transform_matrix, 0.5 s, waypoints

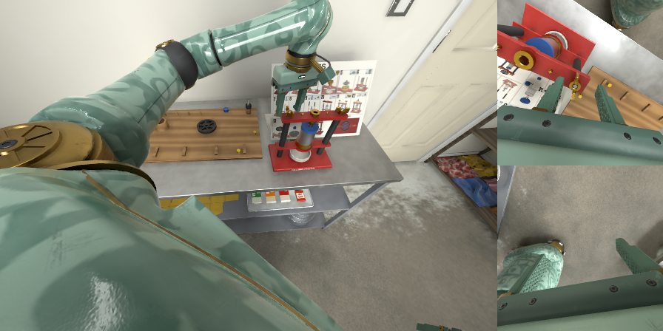R 351 -449 722, 0 0 -100, 0 -100 0, 110. L 529 228 1049, 0 -1 -100, -86 51 0, 52. Base. Head 40 55. Camera 124 46 1358, 44 37 -82, 64 -77 0
right matrix: 1.000 0.001 -0.005 0.351 0.001 -1.000 0.002 -0.449 -0.005 -0.002 -1.000 0.722; gripper: 0.110
left matrix: -0.507 -0.862 -0.003 0.529 -0.862 0.507 -0.005 0.228 0.006 0.000 -1.000 1.049; gripper: 0.052
base: 0.000 0.000 0.000
head: 0.695 0.954

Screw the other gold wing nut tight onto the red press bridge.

left matrix: -0.380 -0.925 -0.002 0.494 -0.925 0.380 -0.008 0.224 0.008 -0.001 -1.000 1.049
